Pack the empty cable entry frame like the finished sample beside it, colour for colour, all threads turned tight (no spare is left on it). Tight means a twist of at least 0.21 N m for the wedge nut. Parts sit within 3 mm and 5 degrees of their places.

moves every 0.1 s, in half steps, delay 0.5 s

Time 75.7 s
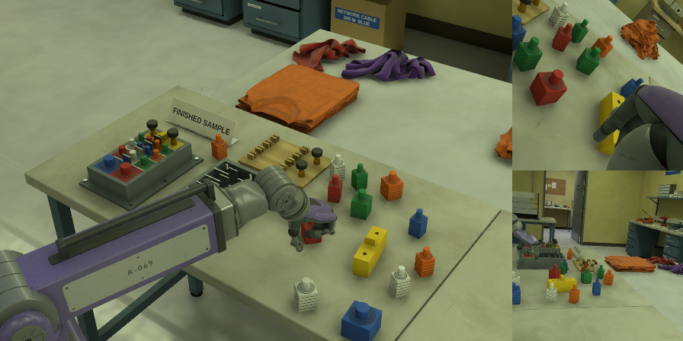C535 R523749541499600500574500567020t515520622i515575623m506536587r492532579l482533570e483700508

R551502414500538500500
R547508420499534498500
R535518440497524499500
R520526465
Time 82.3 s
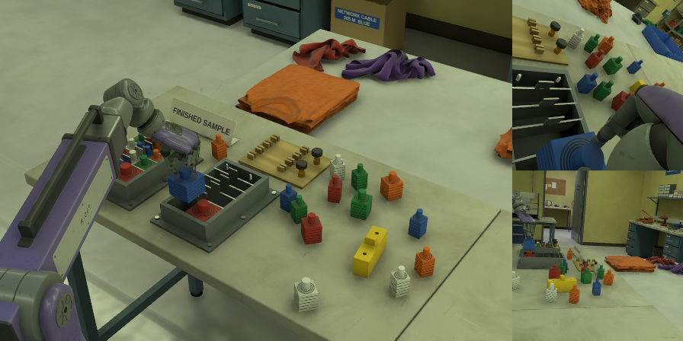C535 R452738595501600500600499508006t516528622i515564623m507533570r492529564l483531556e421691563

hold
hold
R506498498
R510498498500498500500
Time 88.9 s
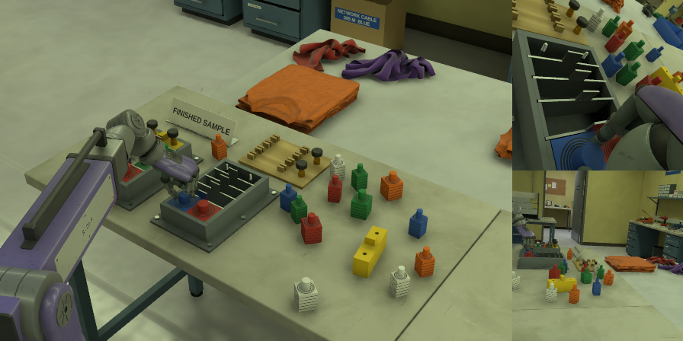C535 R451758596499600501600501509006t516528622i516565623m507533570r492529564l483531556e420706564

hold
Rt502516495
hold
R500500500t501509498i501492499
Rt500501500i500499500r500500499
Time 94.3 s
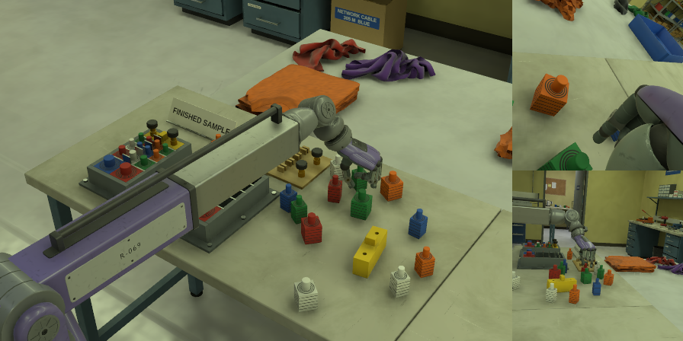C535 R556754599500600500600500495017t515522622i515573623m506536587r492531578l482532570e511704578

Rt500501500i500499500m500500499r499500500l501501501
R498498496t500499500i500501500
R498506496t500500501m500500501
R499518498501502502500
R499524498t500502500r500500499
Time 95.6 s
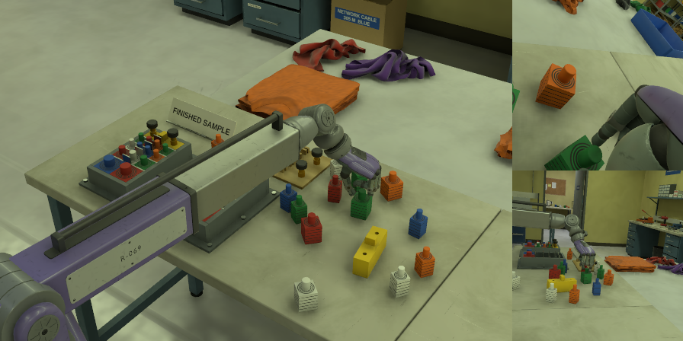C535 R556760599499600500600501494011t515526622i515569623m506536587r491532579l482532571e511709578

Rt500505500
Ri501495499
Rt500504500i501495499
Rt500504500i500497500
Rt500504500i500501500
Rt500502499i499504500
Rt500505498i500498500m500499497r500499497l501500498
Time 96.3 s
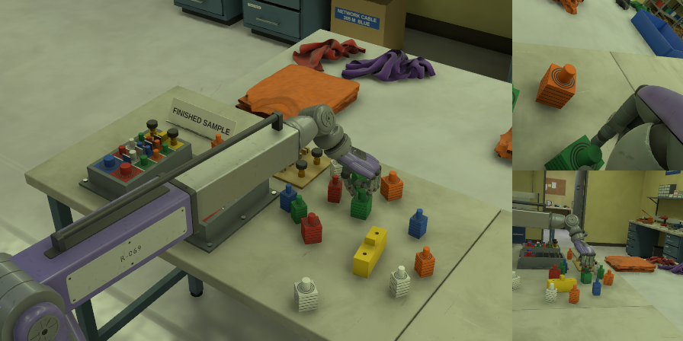C535 R556760599499600500600501494006t515530622i515565623m506536587r491532579l482532571e511709578

R501498497t501509496i501493498m500498496r501499496l502499496
Rt501508497m500498496
Rt501511497i501491498m500498496r500499496l502499496
R498494496t501510498m500498496r500499496l501499496
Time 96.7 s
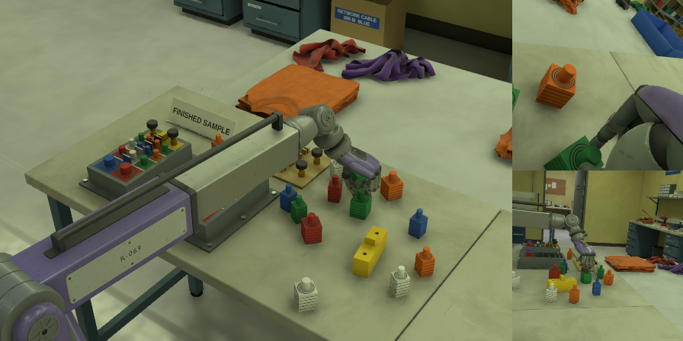C535 R556760599499600500600501494002t515533622i516564622m506536587r491532579l482532571e511709578

R498482496m500498496r500499496l501499496
R499466498t501509497m500499496r500499496l501499496
R497440497500502500500m500499496r500499496l501500496
R490420498500506500500m500499496r500499496
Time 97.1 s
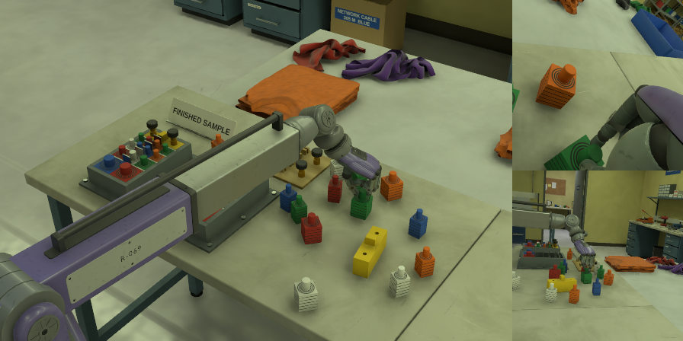C535 R556760599499600500600501494000t515535621i516564622m506535583r492531575l483531567e511709578

R468412496500506500500i501490498m500499496r500499496l501500498
R444418495500506500500m500499496r500499496l500500498
R417444494500506500500
R402470493500508500500m500500497r500500496l500501499
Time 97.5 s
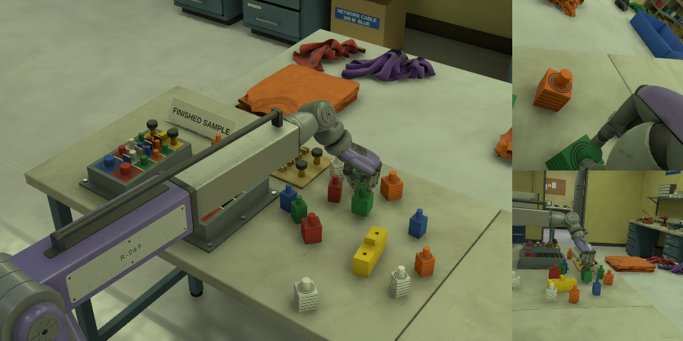C535 R556756599499600500600501494000t515536622i515565622m506533578r492529571l483530562e511706578

R393490493500508500500
R393496493500508500500
R390498492500506500500m500501498r500501498
R393498493498506501500
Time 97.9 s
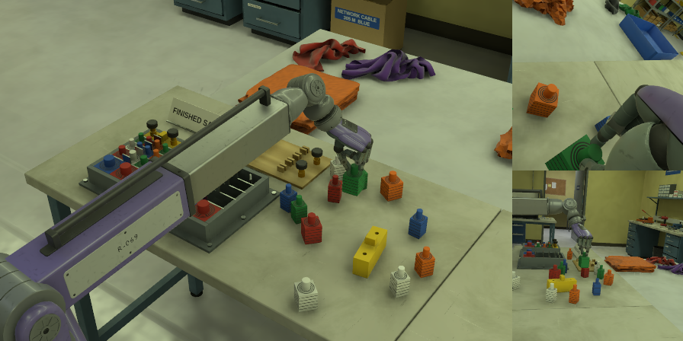C535 R548740599500600500599500490000t515536621i515564622m507532574r492528567l483530558e506693579

R393498493499506503500
R391498494501508502500
R393498493500508500500
R391498494500506500500
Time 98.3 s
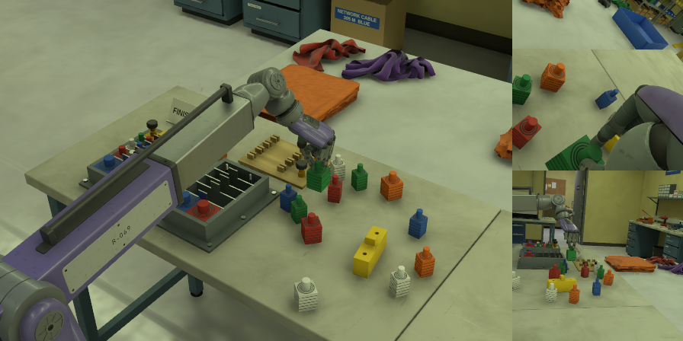C535 R526738598500600500599500484000t515536622i515564622m507532572r492528565l483531557e487690578

R393498493499506503500
R394498495499506503500
R400504494501506502500
R411512494500506500500
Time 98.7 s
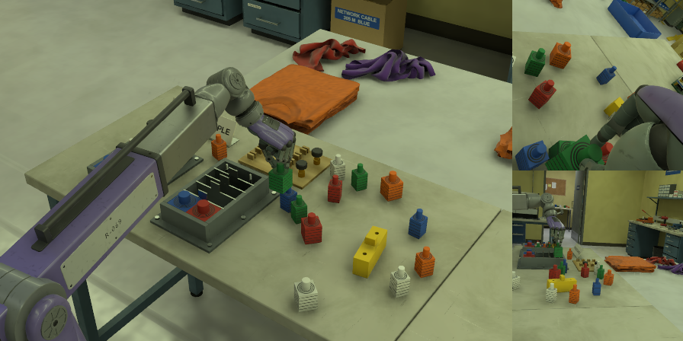C535 R505738597500600500598500479000t515536622i515564622m507533570r492529564l483531557e467690577

R441522494
R473528498
R493522499
hold
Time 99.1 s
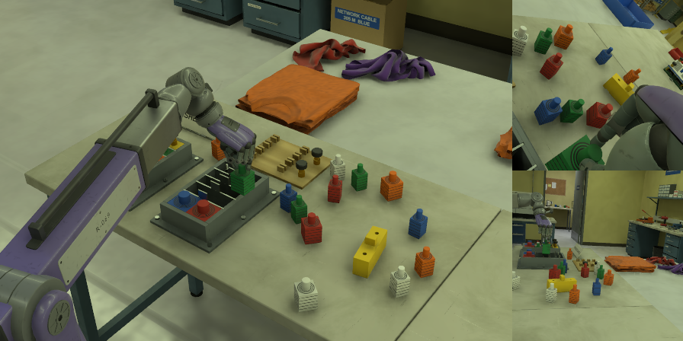C535 R483738597500600500597500475000t515536622i515564622m507533570r492529564l483531557e448690576

hold
hold
R501498497501498502500
R503498497502492504500
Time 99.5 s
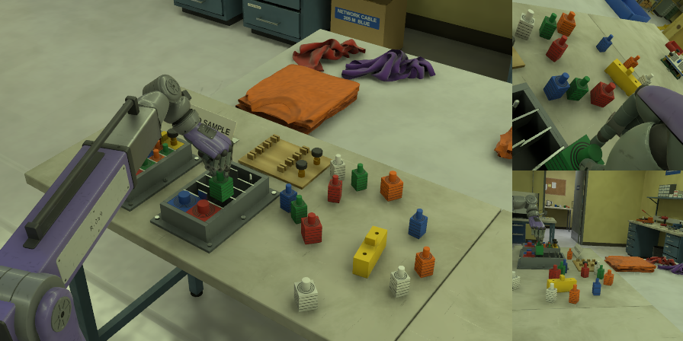C535 R472743596501600500596499473000t515536622i515564622m507533570r492529564l483531557e437694576

R504500498500490504500
R503504497
R501510497500498500500
R499510498
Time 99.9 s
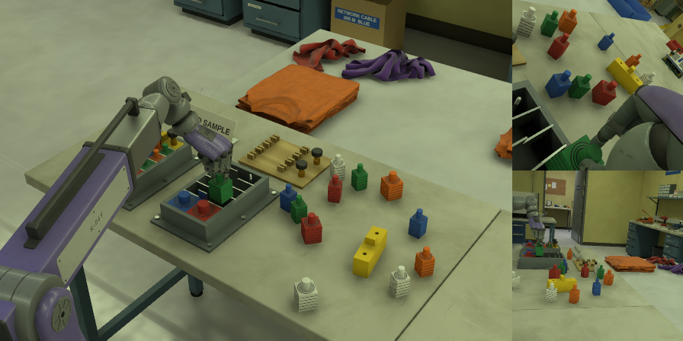C535 R472743596500600500596500473000t515536622i515564622m507533570r492529564l483531557e437695576

R499510498
R499510498
R501510497
R499508498
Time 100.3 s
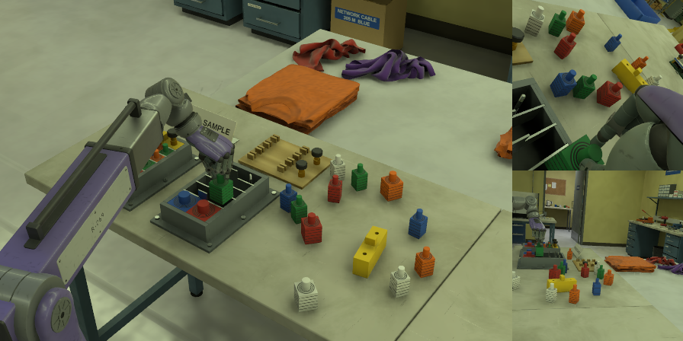C535 R473744596498600500597502478000t515536622i515564622m507533570r492529564l483531557e438695575

R499508498
R499508498
R501510497
R501510497
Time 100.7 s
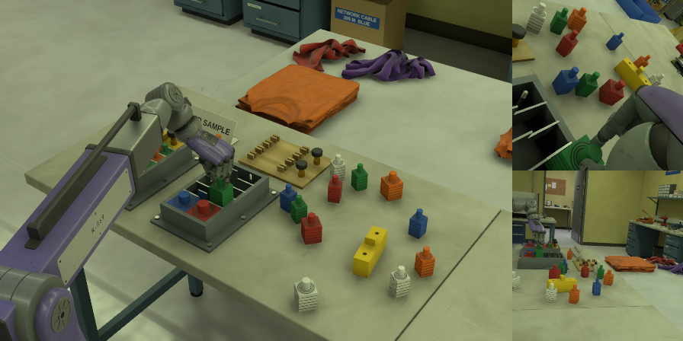C535 R473747596498600500598502478000t515536622i515564622m507533570r492529564l483531557e438697575

R501508497
R499508498
R499510498
R499510498499500498500
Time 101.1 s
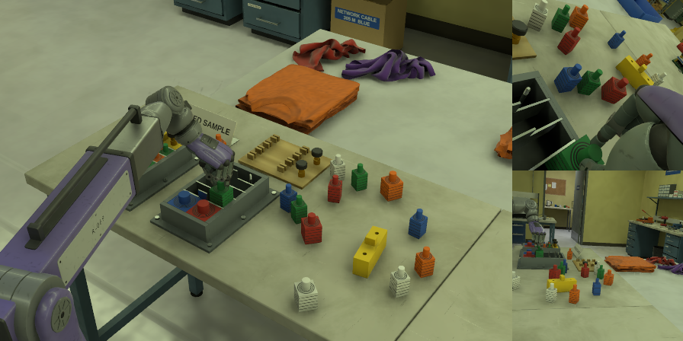C535 R472749596498600500598502478000t515536622i515564622m507533570r492529564l483531557e438699575

R501508497
R501508497
R501508497
R499510498
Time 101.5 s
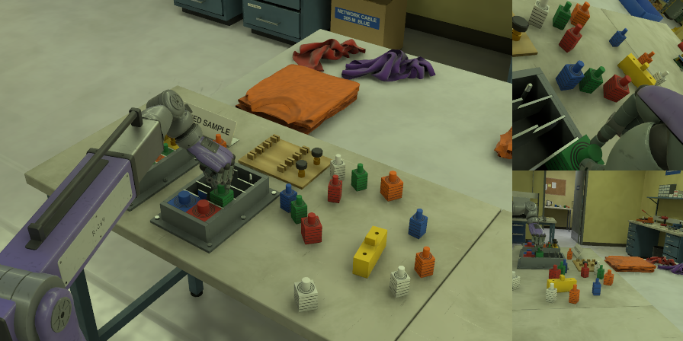C535 R473752596498600500598502478000t515536622i515564622m507533570r492529564l483531557e438701575

R499510498
R501510497
R501508497
R501508497
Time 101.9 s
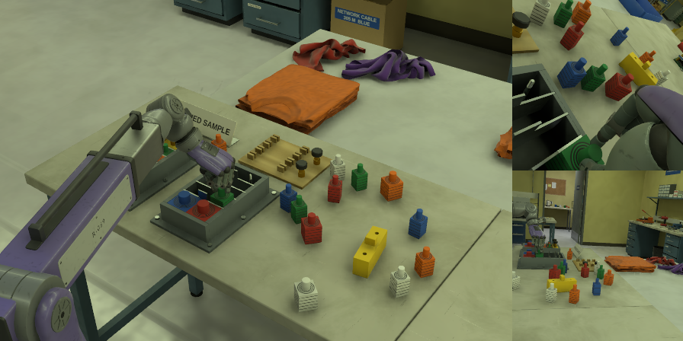C535 R473754596499600499598501478000t515536622i515564622m507533570r492529564l483531557e438703575

R499508498
R499506498
hold
R501498497
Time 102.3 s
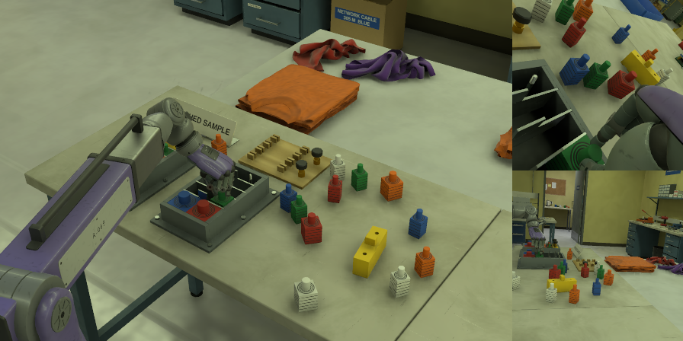C535 R473757596499600499598501478000t515536622i515564622m507533570r492529564l483531557e438706575

hold
hold
hold
hold
hold
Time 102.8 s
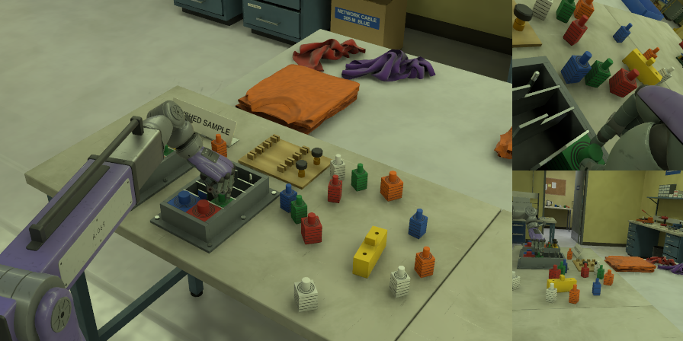C535 R473758596499600500598501478000t515536621i515564622m507533570r492529564l483531557e438707575

Rt500505498i501495499
Rt500501500i500501500r500500499l499500500
Rt500499500r500500501l500500501
Ri500501500r500500501l501500500
Rt500499500i500501500r500500501l501500500
Rt500499500r500500499
Rt500497500i500502500r500500499
hold
Rt500497500m500500503r500500502l500500502
Rt500496500m500502505r499500503l500499505
Rt500496500m500502508r499501510l499501507
Rm500502511l500501510
Rt500498500
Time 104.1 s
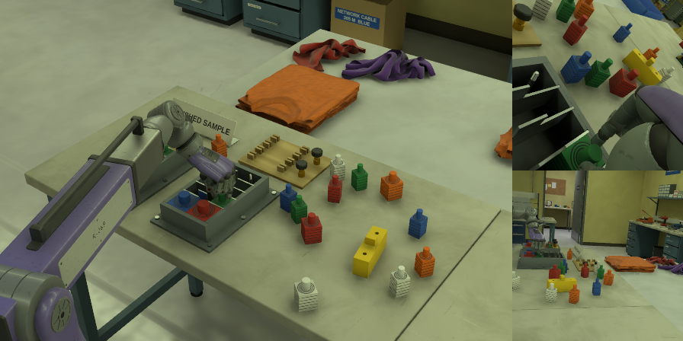C535 R473758596499600499598501478002t515533622i516567623m507533570r493529565l483531557e438707575

R499494498t500496500i499503500m500501504r500502504l500501506
R499482498m500501503r500501502l500501502
R502466495m500501503r500501502l500501502
R516456476499506498500l500501502
R530456453499514498500m499501502
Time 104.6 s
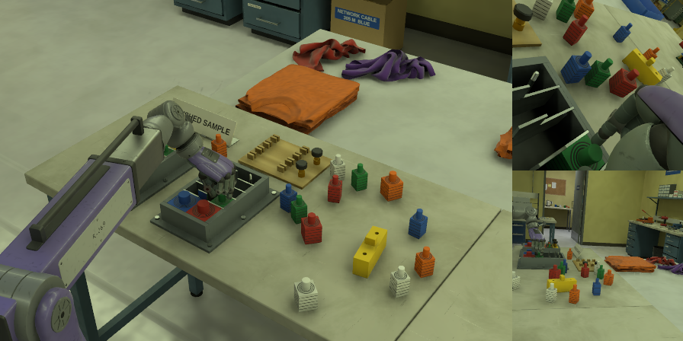C535 R473758596499600499598501478008t515528622i516568623m507535578r492529573l482531564e438707575

R546470429500518500500
R557486413500522500500l500500501
R562496405500522500500m500500501
R562498405499522498500
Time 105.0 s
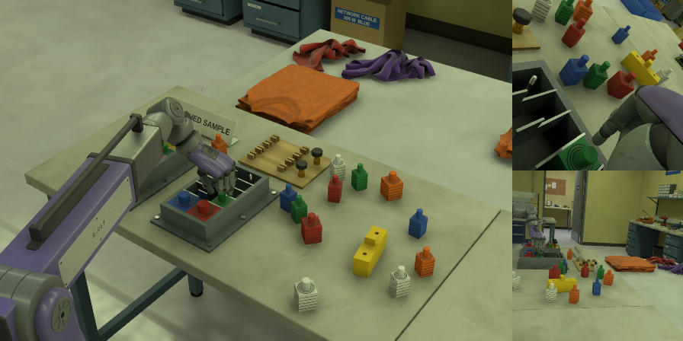C535 R473755596499600500598501478013t515525622i515570623m507536584r492531577l482532569e438704575

R562498405499522498500
R563498406499524498500
R563498406500524500500
R561500407499524498500
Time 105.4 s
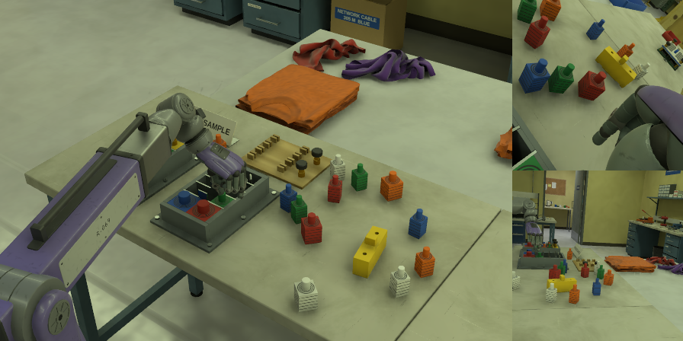C535 R481749584499600500594501467014t515524622i515571623m506537586r492531578l482533570e445699566

R562500405499524498500
R560498405497522499500
R561498407497522499500
R561500407499522498500
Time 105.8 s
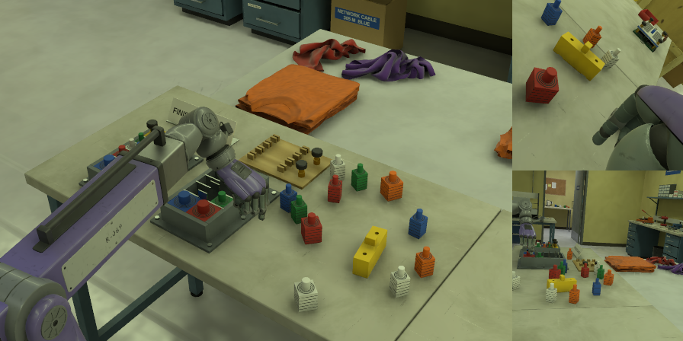C535 R494749564500600500588500452014t515524622i515571623m506537587r492531578l482532570e455699552

R560504410499522498500
R553508419499518498500
R535520449499510498500
R516528476500504500500
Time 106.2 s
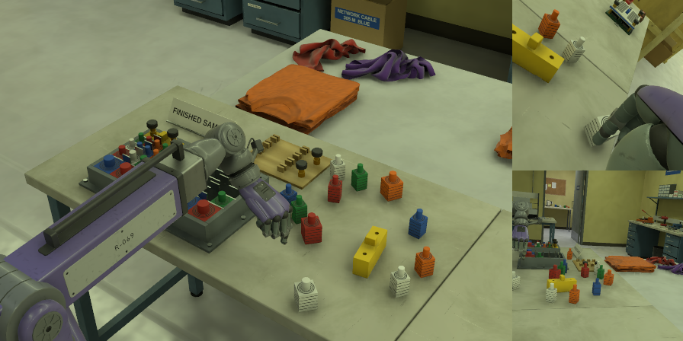C535 R506749545500600500579500439014t515524622i515571623m506537587r492531578l482532570e466700540

R503522492
hold
hold
hold
